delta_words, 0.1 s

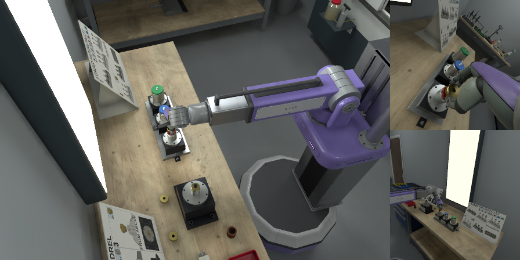R -99 1092 786, -1 100 -1, -26 1 96, 28, tips 17 24 122, 24 67 123, 6 68 123, -8 28 64, -17 31 56. Base. Camera 2092, 0 82 58, 100 0 0

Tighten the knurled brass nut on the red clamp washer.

R right 1 down 1 away 1 cw 25 tipright 1 close 12t500501500i500501499m501501500r500500501l500500501 B500500500
